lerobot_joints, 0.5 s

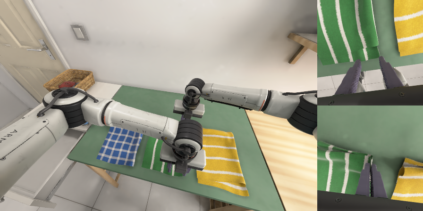R joints 79 29 -95 84 -100 76 70, 518 -129 817, 5 3 -100, -22 -97 -4, 3. L joints 79 0 -99 104 -103 84 93, 293 -72 837, 0 -1 -100, -22 -98 1, 46. Torso joints 367. Base. Head 0 45. Camera 151 0 1338, 71 0 -71, 0 -100 0
{"right_j1.pos": 78.7, "right_j2.pos": 28.5, "right_j3.pos": -94.5, "right_j4.pos": 83.8, "right_j5.pos": -100.3, "right_j6.pos": 76.1, "right_j7.pos": 69.8, "right_grip.pos": 3, "left_j1.pos": 78.9, "left_j2.pos": 0.2, "left_j3.pos": -98.5, "left_j4.pos": 104.1, "left_j5.pos": -102.8, "left_j6.pos": 84.1, "left_j7.pos": 92.6, "left_grip.pos": 36, "t1.pos": 366.8, "forward.pos": 0.0, "left.pos": 0.0, "turn_left.pos": 0.0, "pan.pos": 0.1, "tilt.pos": 45.1}

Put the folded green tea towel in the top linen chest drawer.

{"right_j1.pos": 78.7, "right_j2.pos": 28.3, "right_j3.pos": -94.4, "right_j4.pos": 83.2, "right_j5.pos": -99.8, "right_j6.pos": 76.4, "right_j7.pos": 69.4, "right_grip.pos": 0, "left_j1.pos": 78.5, "left_j2.pos": -2.2, "left_j3.pos": -99.3, "left_j4.pos": 98.9, "left_j5.pos": -102.9, "left_j6.pos": 84.0, "left_j7.pos": 89.7, "left_grip.pos": 41, "t1.pos": 366.7, "forward.pos": 0.0, "left.pos": 0.0, "turn_left.pos": 0.0, "pan.pos": 0.1, "tilt.pos": 45.0}
